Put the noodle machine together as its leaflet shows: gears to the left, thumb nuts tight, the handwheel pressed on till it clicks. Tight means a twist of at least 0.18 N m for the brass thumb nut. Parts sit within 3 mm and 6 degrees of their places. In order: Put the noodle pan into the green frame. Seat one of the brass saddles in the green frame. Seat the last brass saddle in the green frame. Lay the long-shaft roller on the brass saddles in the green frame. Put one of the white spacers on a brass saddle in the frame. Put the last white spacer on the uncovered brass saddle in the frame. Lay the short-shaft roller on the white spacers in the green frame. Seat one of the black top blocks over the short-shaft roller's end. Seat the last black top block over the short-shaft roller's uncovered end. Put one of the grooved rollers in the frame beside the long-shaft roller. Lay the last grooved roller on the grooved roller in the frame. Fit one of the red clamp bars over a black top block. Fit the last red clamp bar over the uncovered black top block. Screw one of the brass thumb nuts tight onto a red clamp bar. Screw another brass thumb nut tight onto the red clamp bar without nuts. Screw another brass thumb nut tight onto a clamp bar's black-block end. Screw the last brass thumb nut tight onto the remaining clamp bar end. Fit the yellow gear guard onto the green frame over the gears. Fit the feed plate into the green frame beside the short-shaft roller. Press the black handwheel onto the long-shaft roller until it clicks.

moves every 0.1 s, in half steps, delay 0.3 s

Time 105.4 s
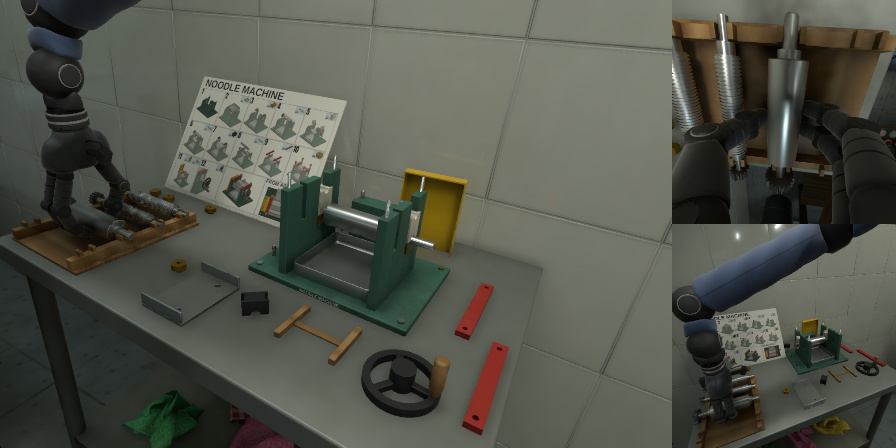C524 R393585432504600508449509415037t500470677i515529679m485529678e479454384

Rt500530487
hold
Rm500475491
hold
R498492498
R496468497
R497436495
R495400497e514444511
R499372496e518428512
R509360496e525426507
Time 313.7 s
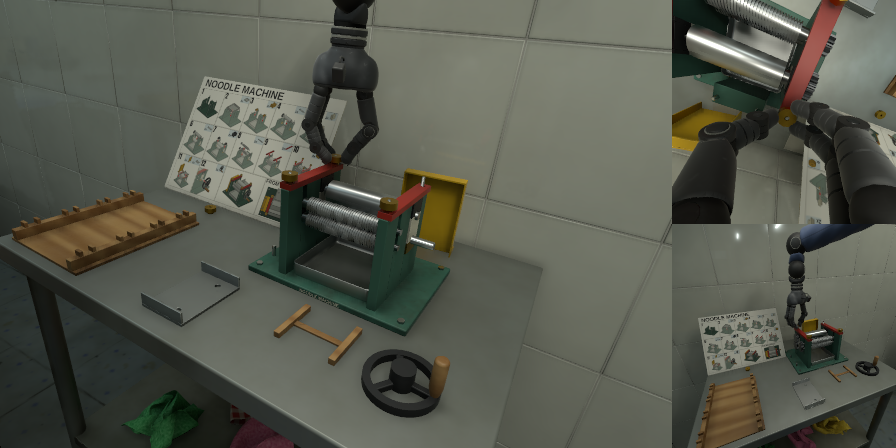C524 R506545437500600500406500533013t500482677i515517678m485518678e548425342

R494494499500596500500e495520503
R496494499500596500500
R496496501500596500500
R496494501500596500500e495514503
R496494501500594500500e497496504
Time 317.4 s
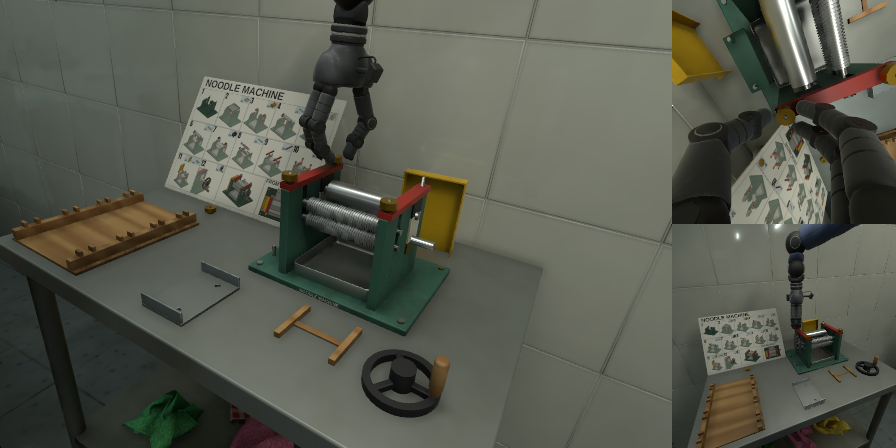C524 R505544437499600500421500439029t500474677i515524678m485525678e546416345

R496496497502402500500e495482507
R496496497502402500500
R496496497500404500500
R495496497500404500500e487482514
R495496497502402500500
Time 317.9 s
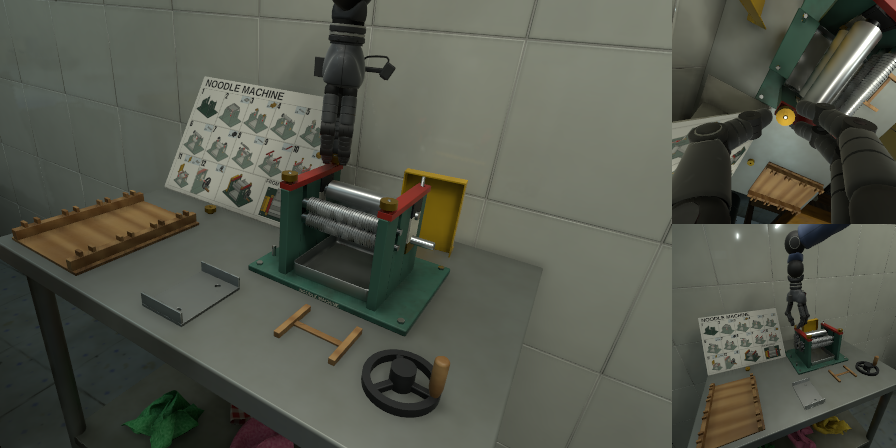C524 R505544438500600500502500400029t500474677i515524678m485525678e544410347

R496494497502402500500e487474512
R497496495500408500500e492496509
R497496495500416500500
R499500494500440500500
R498494498502472500500
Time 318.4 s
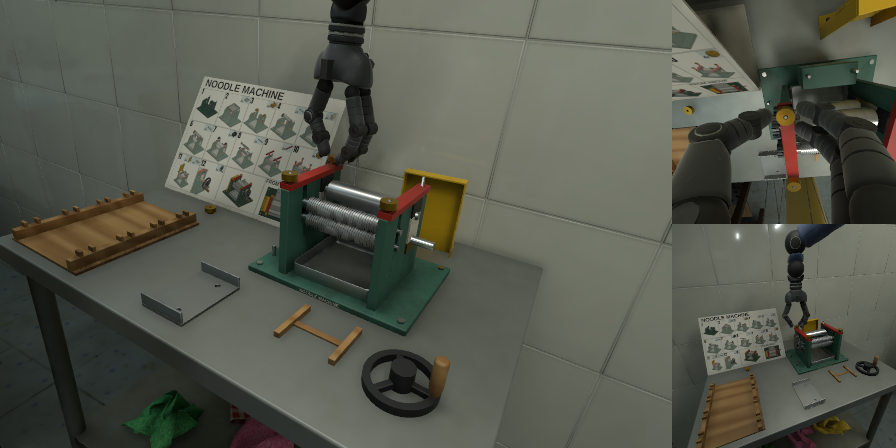C524 R504544437500600500581500441029t500474677i515524678m485525678e542403349

R498496498
hold
hold
R496500497498502500500t500505500i500495500m500495500
R496502497498504498500
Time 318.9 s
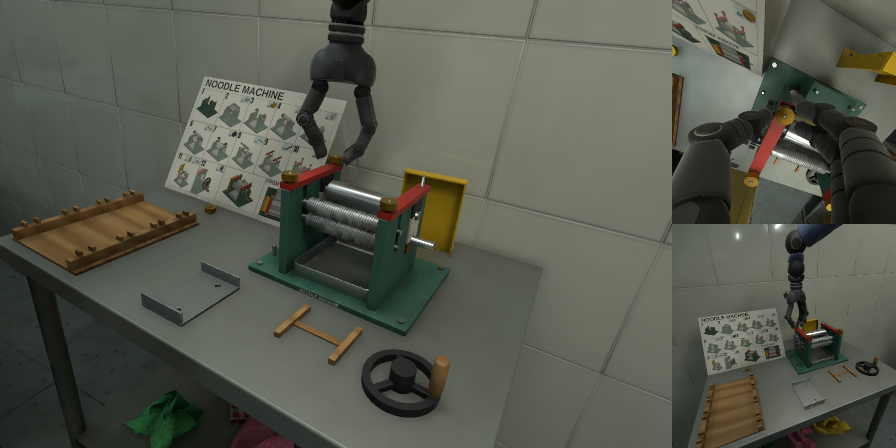C524 R504543437500600501599501483029t500474677i515524678m485525678e542402349

R496502497500506498500t500505500i500495500m500495500
R496498497500506500500t500505500i500495500m500495500
R498496498500514500500t500502500i500495500m500495500
R498496498500528500500t500499500i500501500m500495500
R498496500500558500500t500505498i500497499m500497499
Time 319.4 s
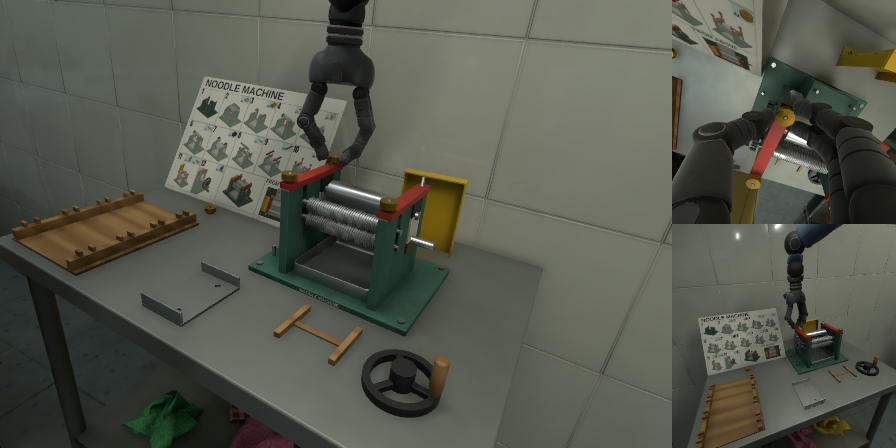C524 R504544437500600500598500480020t500478677i515520678m485521678e541402350

R498496500500584500500t500513495i500493497m500494497
R498498500500596498500t500519492i500487495m500489495
R500498500500600498500i500487495m500488495
R500496498500602500500t500517493m500487495
R500496498500600500500i500487495
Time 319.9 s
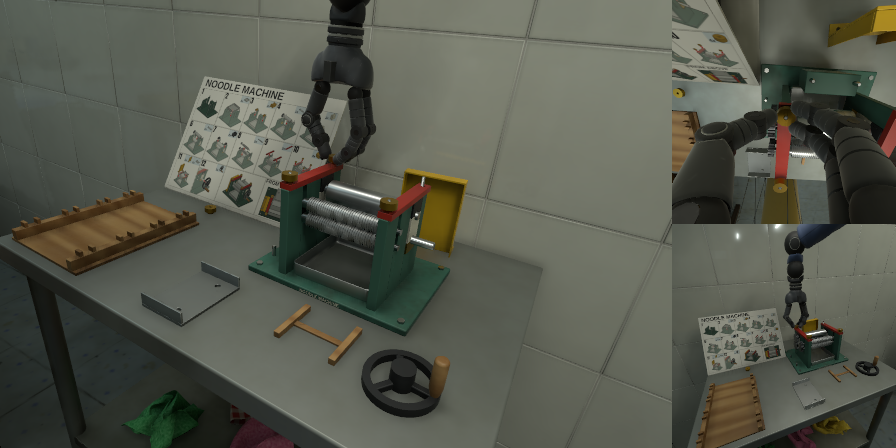C524 R504544437500600500581500441014t500481676i515517678m485517678e543406349

R500496498498600500500
R500496498498600500500e498520502
R500496498500600498500
R498496498500600498500
R499496496500598500500
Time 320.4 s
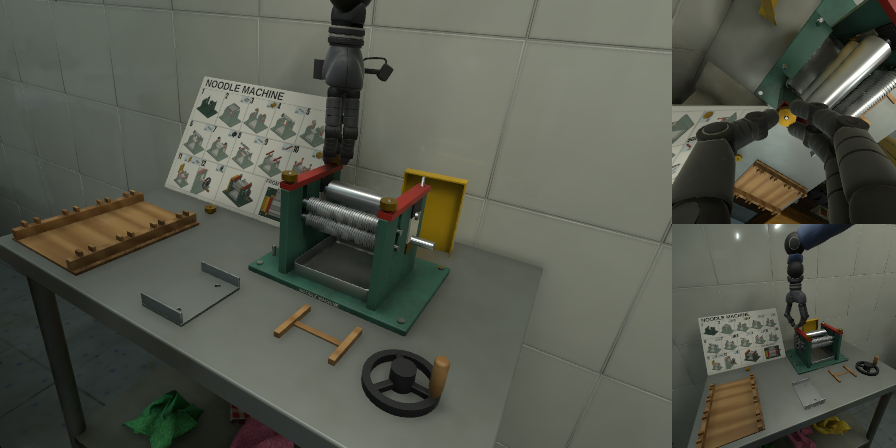C524 R505544438500600500500500400012t500482676i515516677m485516678e545414346

R499496496500596500500e500520500
R499496496500596500500
R499496496498594500500
R499496496498596500500
R496496497500594498500e498518502
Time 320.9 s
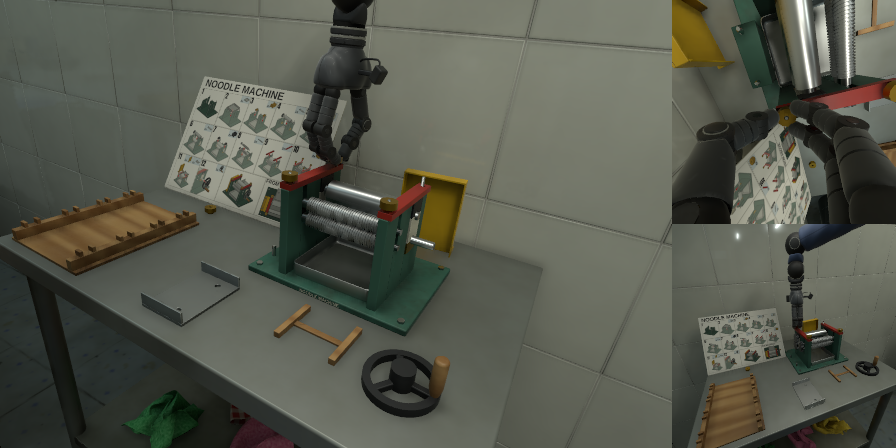C524 R505544437500600500419500442011t500482676i515516677m485516678e546419345

R496496497500594498500
R496494497500588500500
R496496497500576500500
R496496497500568500500e498512502
R496494499500560500500
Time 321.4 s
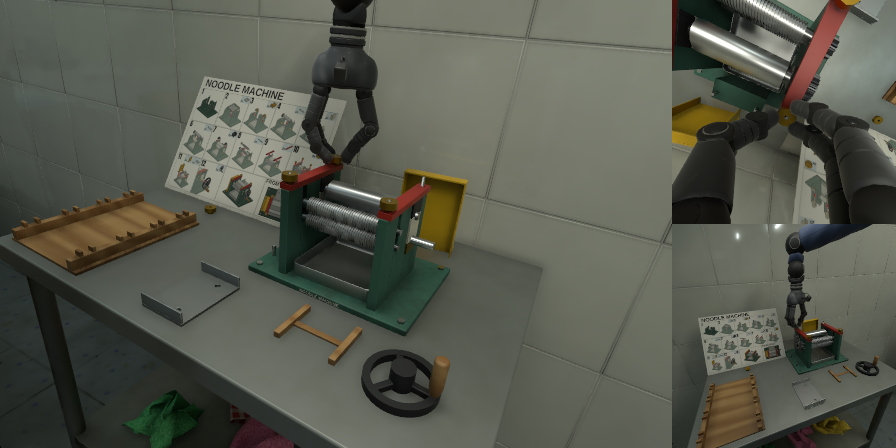C524 R505544437501600500404501527012t500482676i515516677m485516678e547424343

R496496499500556500500e497492504
R496496499500554500500e494486509
R496494499500554500500
R498496500500554500500
R498496498500556498500
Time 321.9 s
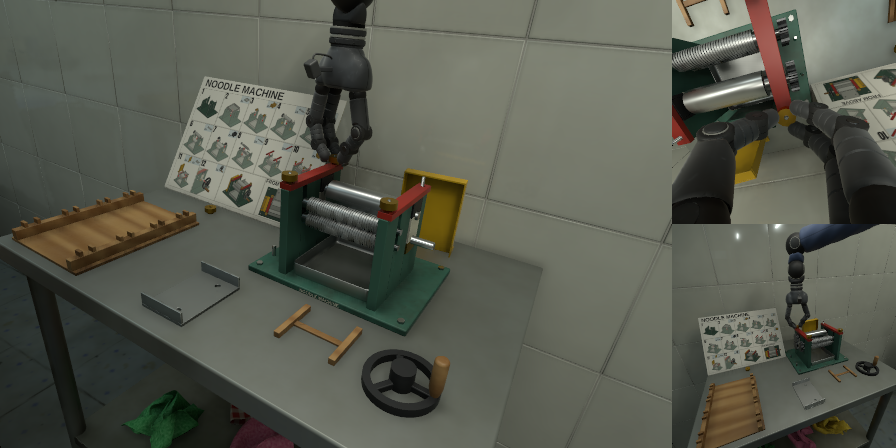C524 R505545436500600500438500579012t500482676i515516677m485516678e547425343

R498496500500556498500
R496496499502556500500e500504500
R496496499502556500500e499488504
R498496500500542500500
R498496500500528500500e497496504
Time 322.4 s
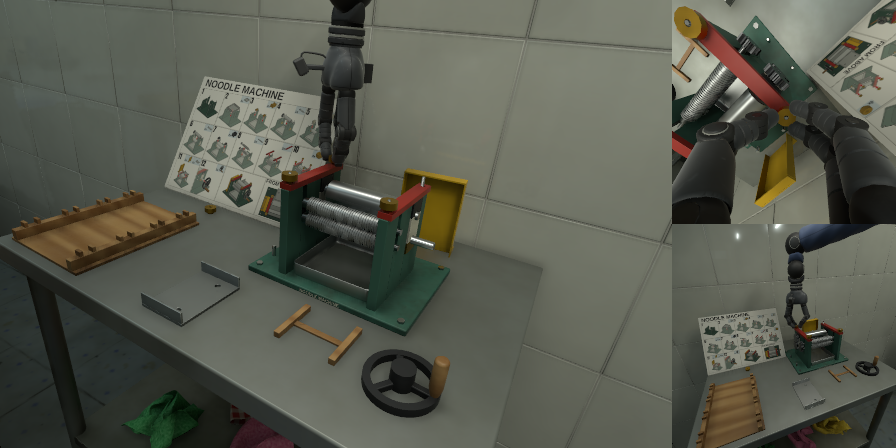C524 R505545436501600499485501599012t500482676i515516677m485516678e547427343

R498496498500500500500
R498496498
hold
hold
hold
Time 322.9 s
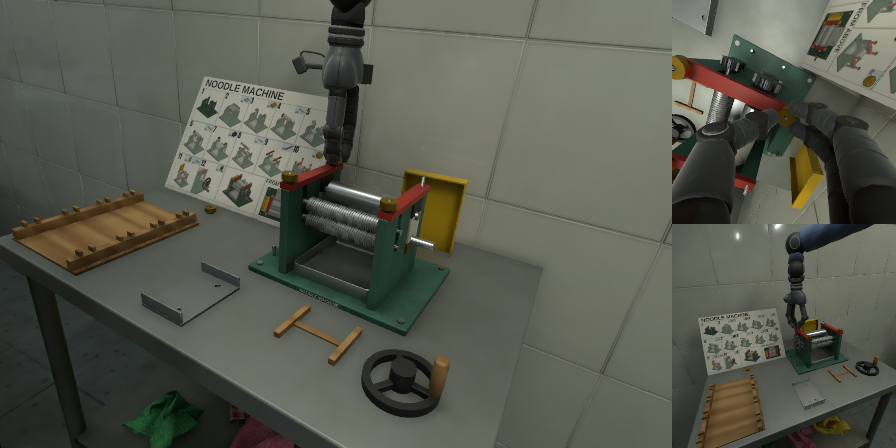C524 R505544436500600499513501599012t500482676i515515677m485517678e547424343

Rt500516494i500490496
Rt500508497i500495498m500494498
Rt500499500i500501500m500501500
Rt500498500i500501500m500502500
Rt500497500i500503500m500503500
Rt500497500i500504500m500503500
Rt500494500i500508500m500506500
Ri500509500
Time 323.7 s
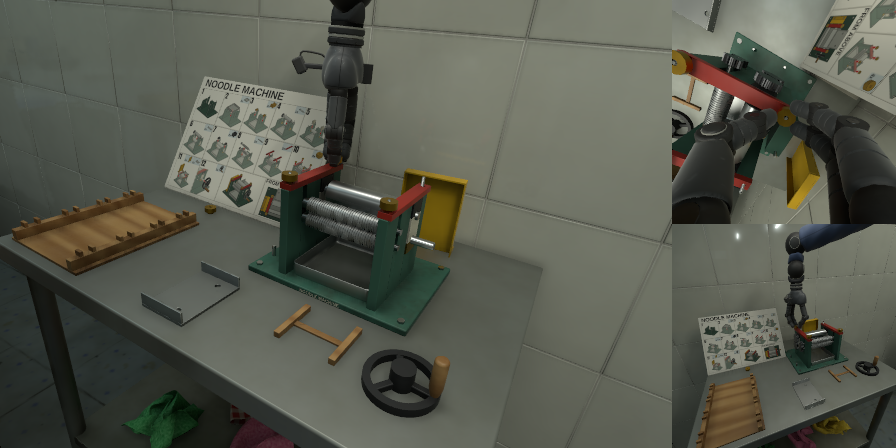C524 R504544436500600499511501599015t500480676i515517678m485519678e547424343

hold
Ri500502500
hold
hold
Ri500499501
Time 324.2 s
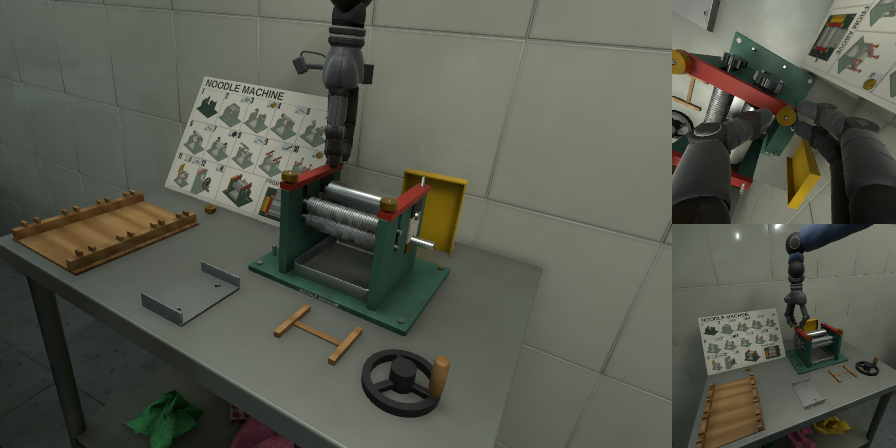C524 R505544436500600499512501599030t500473676i515526677m485525678e547424343

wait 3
R498470498i500499500m500499500
R496450499500498500500t500501500e499468506
R485460505500492500500e488452520
R469486510500482500500e477466532
R449514522500466500500e462490546
R430536533500450500500e447512561
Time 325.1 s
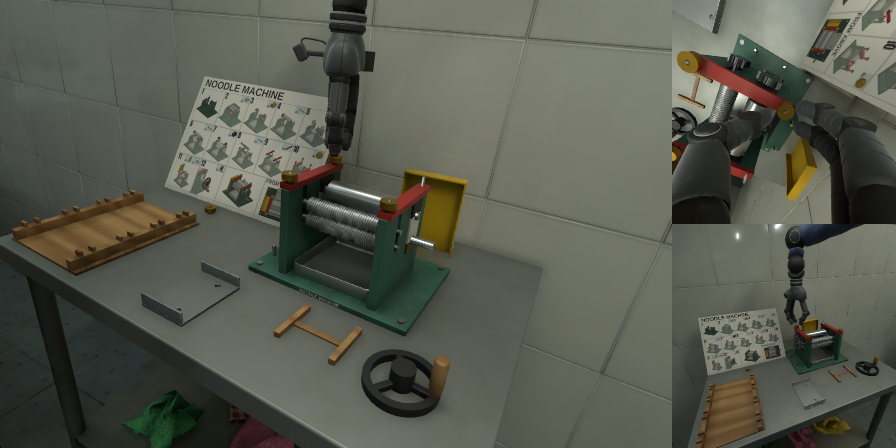C524 R504538437500600500510500599029t500473676i515525678m485525678e548420343

R415550540500440500500e433520570
R408556541502434500500e429524569
R404554544502432500500e421526570
R404556542502432500500e415530571
R404554544502432500500e412538564
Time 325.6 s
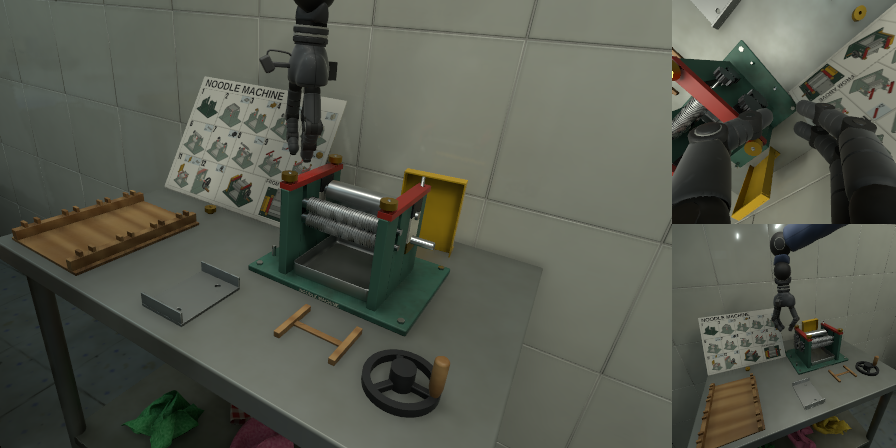C524 R487547445500600499468501595028t500474676i515525678m485524678e536417356

R404554544504432501500
R404556544504432501500
R406556544502434500500
R408552543502436500500
R417548537502442500500e395524544
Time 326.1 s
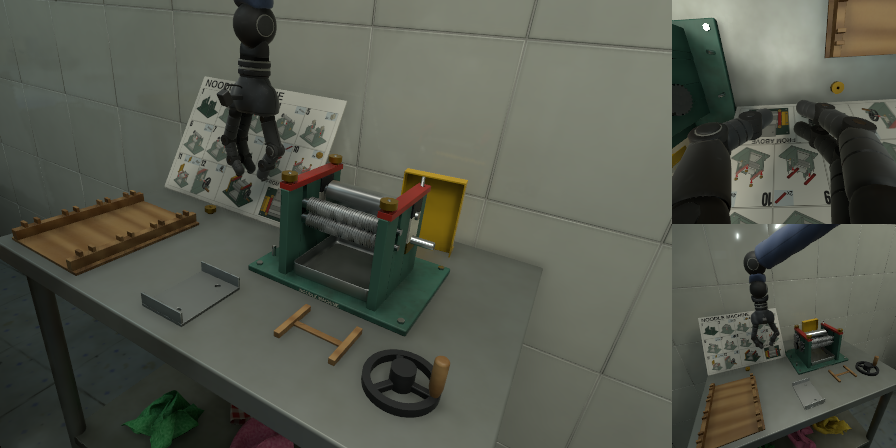C524 R464561456500600499421501561028t500474676i515525678m485524678e513425374

R437534528504454499500e416518534
R455520520504468499500
R480508508502484500500
R494500501
hold
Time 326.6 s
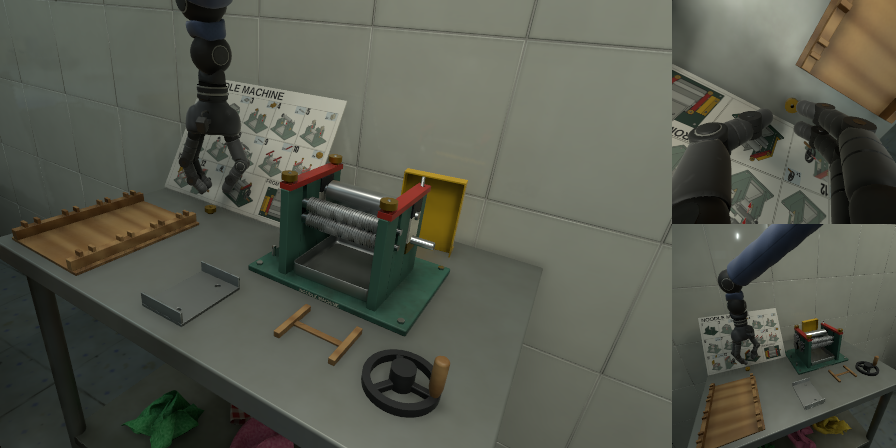C524 R440576468501600499400501507028t500474676i515525678m485524678e486431386

R498498498
hold
hold
R497522495
R498546491
